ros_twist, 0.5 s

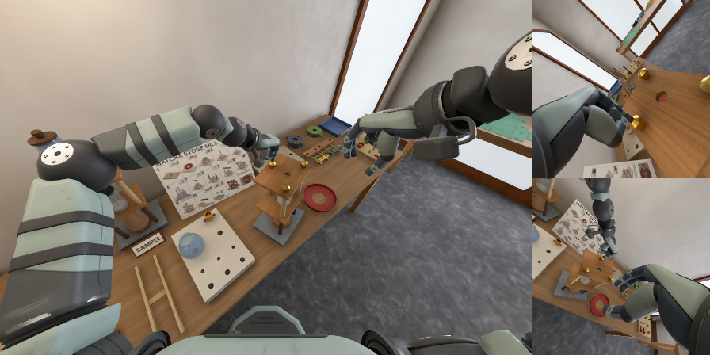R 360 -170 562, 1 0 -100, 92 39 1, 34, tips 13 16 104, 20 63 105, 5 63 105, -8 34 55. L 568 -23 376, 12 -13 -98, -66 73 -18, 0, tips 18 -37 68, 15 -38 103, 5 -36 62, -9 -34 55. Base. Head 0 49. Camera 128 -1 781, 66 0 -75, 0 -100 0

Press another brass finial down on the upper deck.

right_twist: {linear: {x: 0.001, y: 0.000, z: 0.000}, angular: {x: 0.00, y: 0.00, z: 0.00}}
right_gripper: {position: 0.034}
right_thumb: {thumb_x: 0.000, thumb_y: 0.000, thumb_z: 0.000}
right_index: {index_x: 0.000, index_y: 0.000, index_z: 0.000}
right_middle: {middle_x: 0.000, middle_y: 0.000, middle_z: 0.000}
right_ring: {ring_x: 0.000, ring_y: 0.000, ring_z: 0.000}
left_twist: {linear: {x: 0.001, y: 0.000, z: 0.000}, angular: {x: 0.00, y: 0.00, z: 0.00}}
left_gripper: {position: 0.000}
left_thumb: {thumb_x: 0.000, thumb_y: 0.000, thumb_z: 0.000}
left_index: {index_x: 0.000, index_y: 0.000, index_z: 0.000}
left_middle: {middle_x: 0.000, middle_y: 0.000, middle_z: 0.000}
left_ring: {ring_x: 0.000, ring_y: 0.000, ring_z: 0.000}
cmd_vel: {linear: {x: 0.000, y: 0.000}, angular: {z: 0.000}}
head: {pan: 0.00, tilt: 0.00}
